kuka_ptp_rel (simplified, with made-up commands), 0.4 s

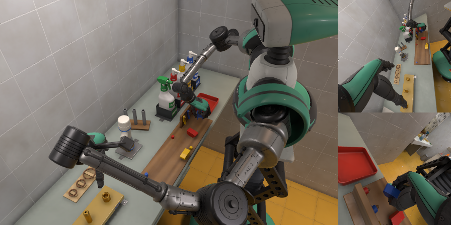R joints 68 51 -102 110 93 -94 -134, 252 -212 903, -1 0 -100, -97 -26 1, 23, tips 15 27 124, 23 65 125, 6 65 125, -10 42 57, -21 41 51. L joints 71 71 -39 77 110 -103 -57, 439 422 1259, 0 0 -100, -35 94 0, 96, tips 15 12 123, 21 -106 124, 4 -106 125, -13 -107 122, -28 -104 102. Torso joints 392. Base. Camera 156 784 1823, 19 -72 -67, -97 -24 -2

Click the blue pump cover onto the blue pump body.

R: PTP_REL {A1 0.48, A2 10.23, A3 5.92, A4 2.78, A5 9.28, A6 3.94, A7 13.11}
R: GRIP(8.1)
